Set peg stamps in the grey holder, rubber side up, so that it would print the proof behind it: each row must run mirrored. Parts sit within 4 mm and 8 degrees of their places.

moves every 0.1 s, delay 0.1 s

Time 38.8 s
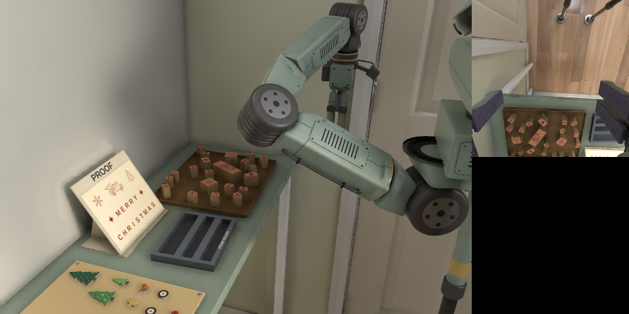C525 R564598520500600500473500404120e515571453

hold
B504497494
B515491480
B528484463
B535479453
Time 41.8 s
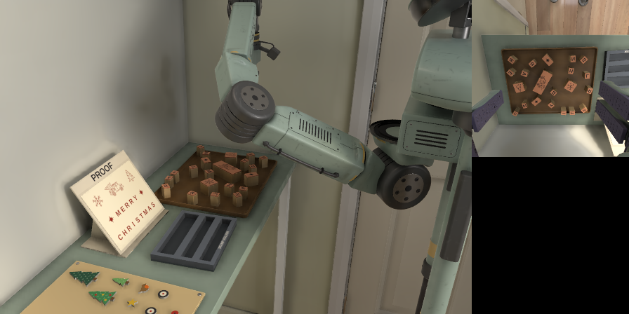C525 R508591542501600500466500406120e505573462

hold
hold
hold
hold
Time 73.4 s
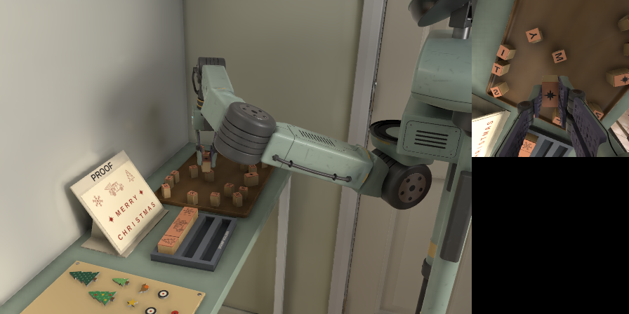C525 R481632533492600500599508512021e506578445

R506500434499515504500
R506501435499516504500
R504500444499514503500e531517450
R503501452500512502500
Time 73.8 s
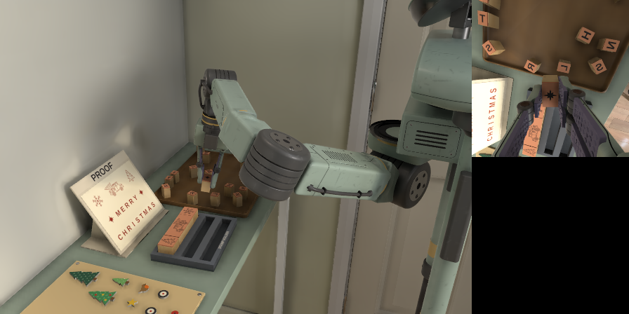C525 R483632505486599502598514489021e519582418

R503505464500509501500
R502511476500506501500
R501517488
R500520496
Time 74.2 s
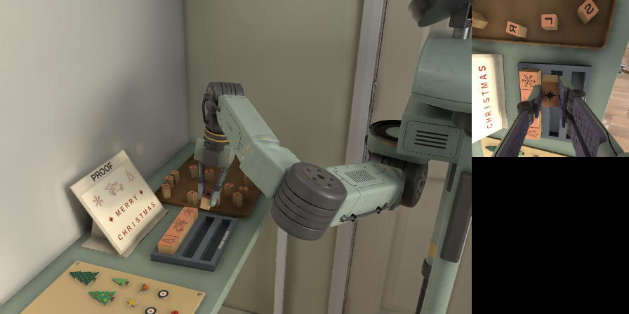C525 R485635489484599505595517475021e529589403

R500517500
R500512500
R500507500
hold
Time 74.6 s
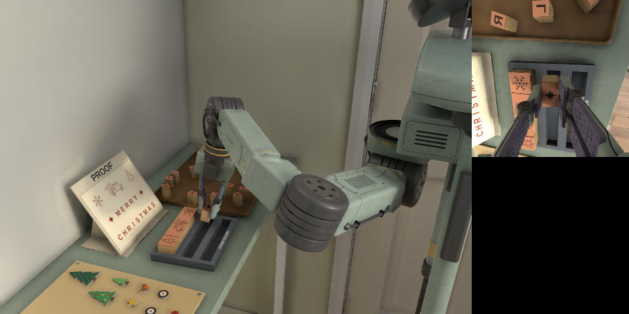C525 R485642487484599505595517475021e530593402

hold
hold
R500502500
R500505499500501500500
R501505499
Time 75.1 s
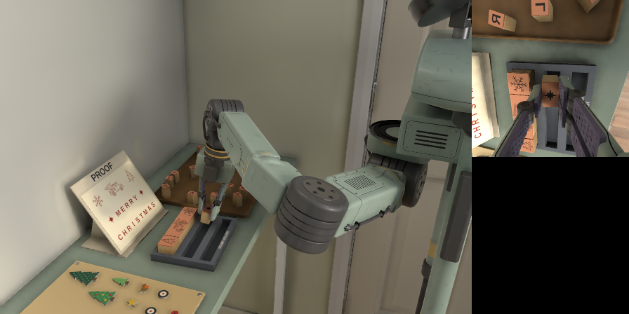C525 R485643487483598505595517475021e530593402

R503503499
R501503500499500496500
R498505502498500492500
R498507503497500490500
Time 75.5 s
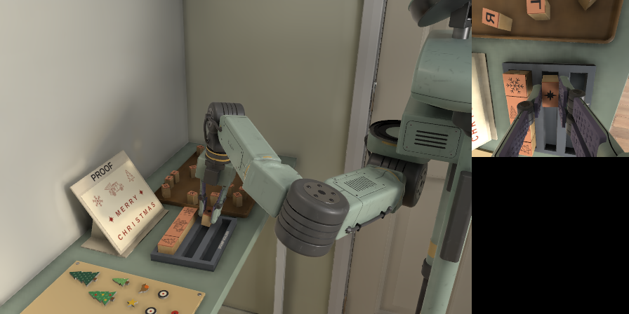C525 R485644487485599505595516474021e529594402

R498506504497500491500
R498504503498500494500
R499502502499500496500
hold
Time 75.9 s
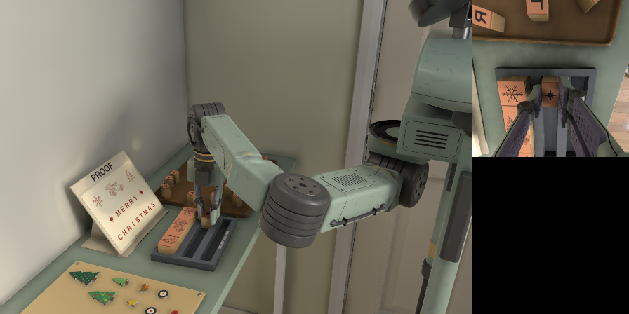C525 R484647489498600501596502474021e524594407

R500500500
hold
hold
R500500500500500500510
R500500500500500500507
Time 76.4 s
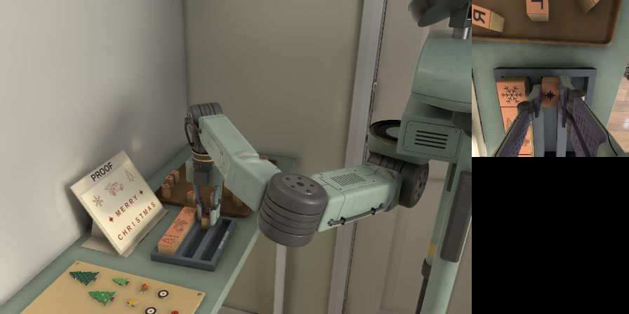C525 R484647489500600500596500474021e523594407

hold
hold
R499497500
R500492500
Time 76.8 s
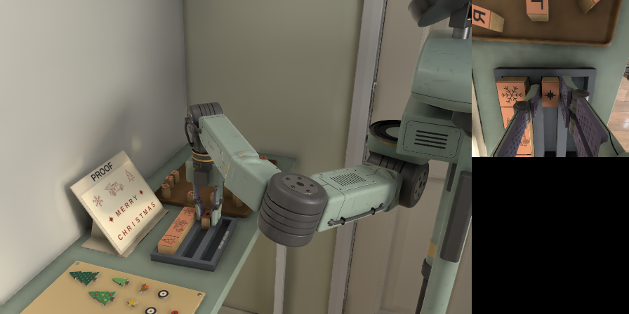C525 R484647489500600500596500474028e523594407

R500486501
R500481502
R500479508500497500500
R499480517499494500500
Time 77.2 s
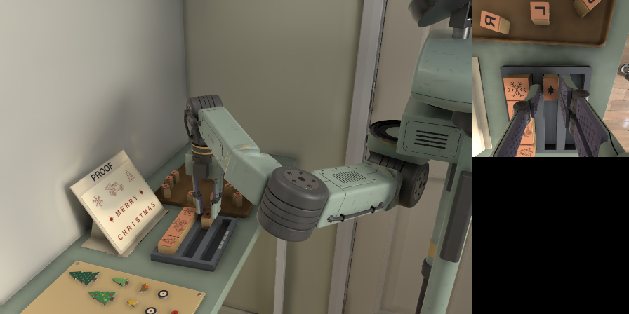C525 R484642489500600500596500474028e523591408

R498486530500490500500
R497495541500485500500
R496499553500481500500
R496500560500479500500
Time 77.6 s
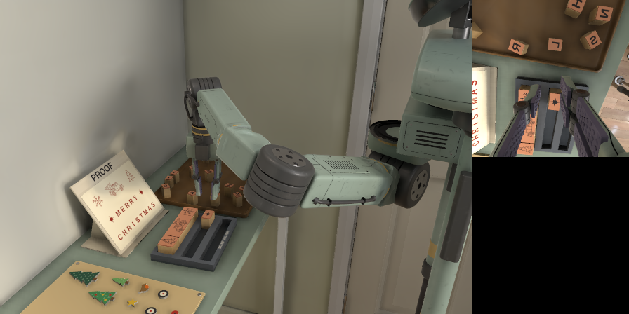C525 R483636501500600500599500489028e517585418

R496500564500477501500
R496500564500477501500
R497500561501479501500
R497500554501481500500
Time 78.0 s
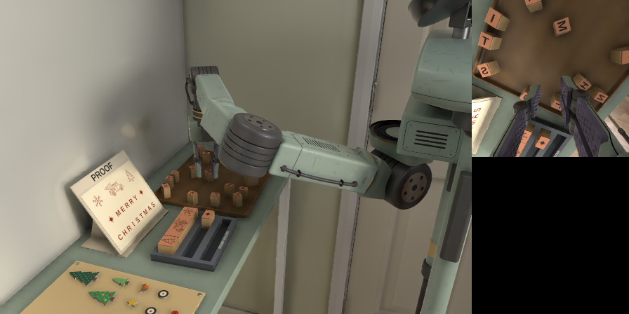C525 R481635529500600499597500523028e506580443

R497503543501484500500
R498509532501489501500
R498513520501493501500
R499512509
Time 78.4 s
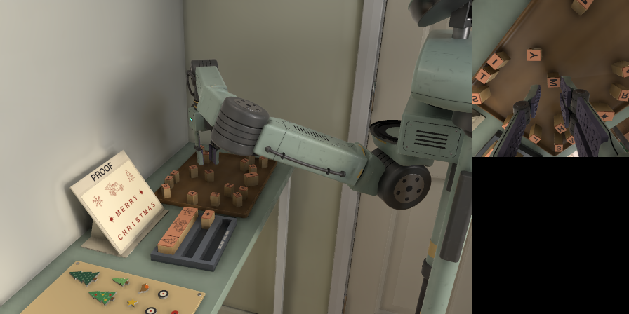C525 R480637548501600500589500545028e502579461

R499508502
R500504500500500500500
hold
hold
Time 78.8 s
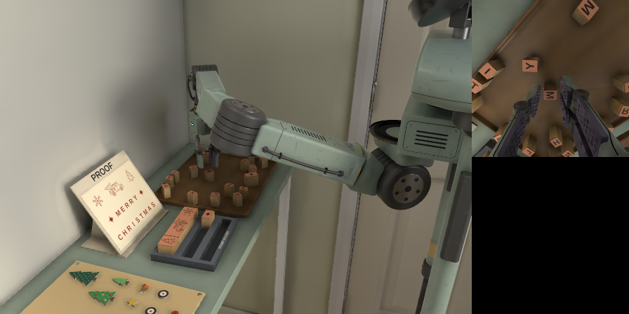C525 R480641551500600500588500548028e502581463

hold
R500505499
R500510499
R499513500
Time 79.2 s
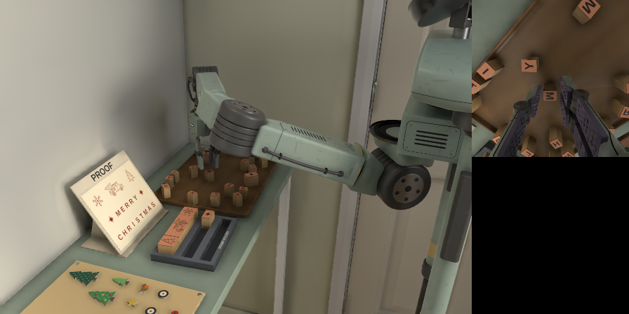C525 R480642551500600500588500547028e502581463

R499514500
R500510500
R500504500500501500472
R500501500
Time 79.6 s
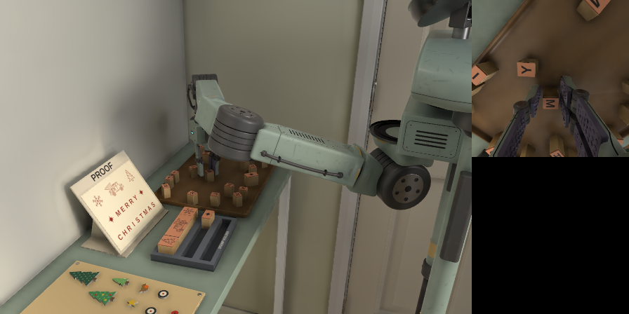C525 R480647551500600500588500547028e501584463

hold
hold
hold
hold
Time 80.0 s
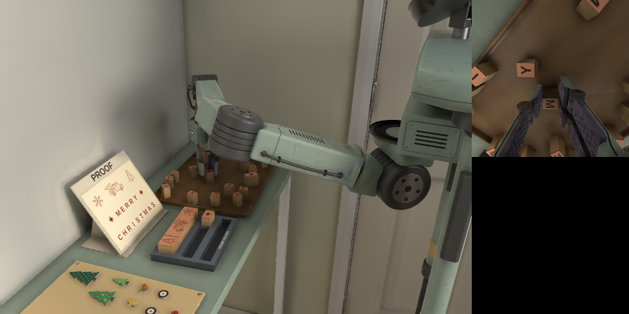C525 R480647551500600500588500547021e501584463

R500499500
R500495500
R500490500
R500483500
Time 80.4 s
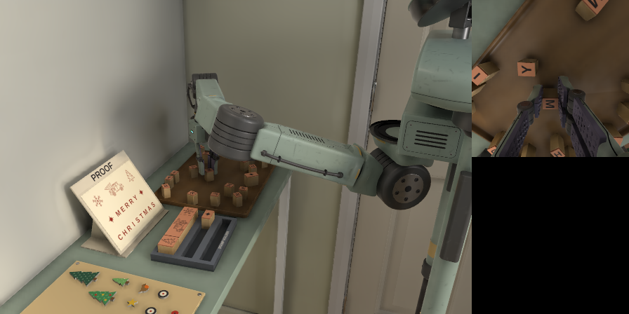C525 R480646551500600500588500547021e501584463

R500477500500499500500
R500476498500498500500
R501478496500496500500
R501484489500489499500e500502489
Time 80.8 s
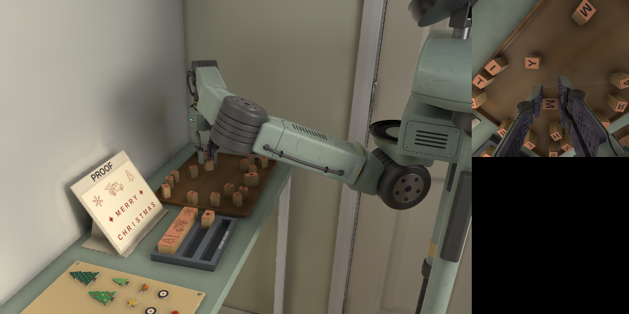C525 R480636550500600500587500549021e502580463

R500490479501481499500e500506479
R500496467502470498500e505501466
R502498459502462498500e510498457
R502499452502456498500e511506450
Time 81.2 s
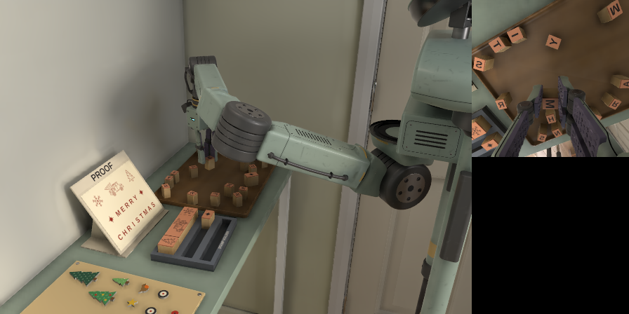C525 R480633539501600503564497576021e503579453

R501500450503453498500e517505447
R501501448503450498500e525497446
R502500447503450499500e526504448
R502499449503452500500e528506451
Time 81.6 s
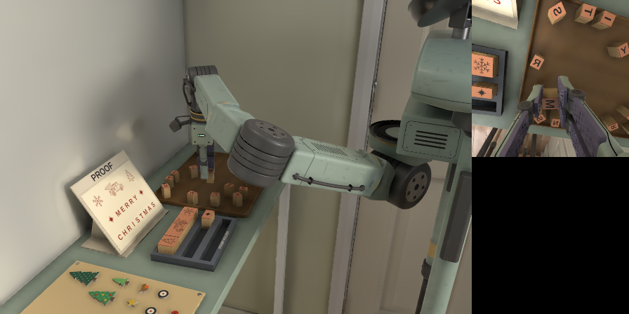C525 R481632516499600508497492600021e512580430

R501501449503451500500
R501500449503451501500e536499460
R501500449502452502500e535505463
R500501453502457502500e533501471
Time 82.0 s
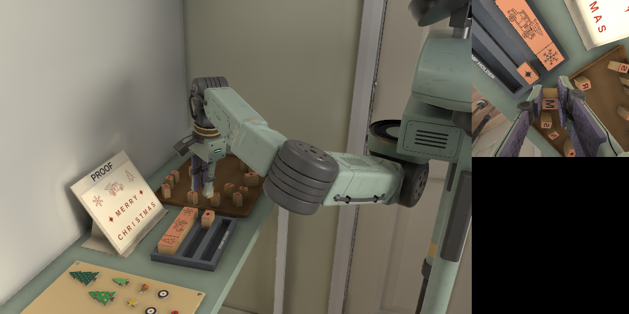C525 R482632497492599510438487577021e526581410

R500501462501464502500e529494480
R501506473500474501500e521494487
R501512483500483501500
R500516491500492500500
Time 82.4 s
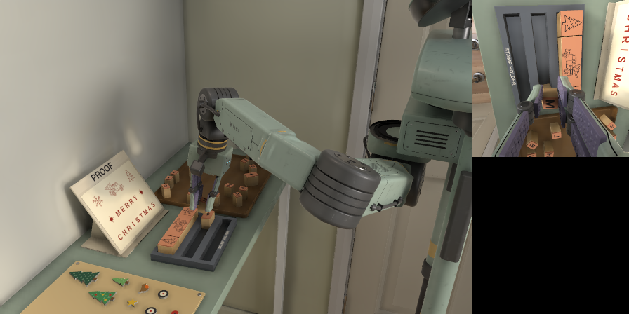C525 R482634479484598506406483530021e539580399

R500518497500497500500
R500516500
R500512500
R500507500
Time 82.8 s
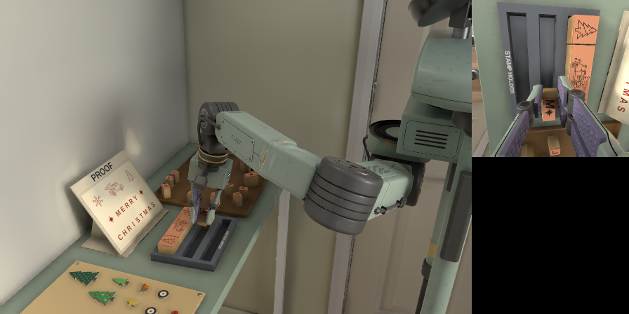C525 R482641477483598505405482525021e540582398

hold
hold
hold
R500502501500501500500
R500504501
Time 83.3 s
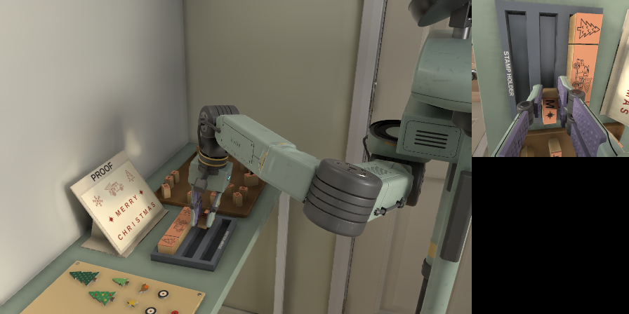C525 R482643477483598505405482525021e540583397

R502504501500501500500
R503502500
R501503500499500496500
R498505501498500492500
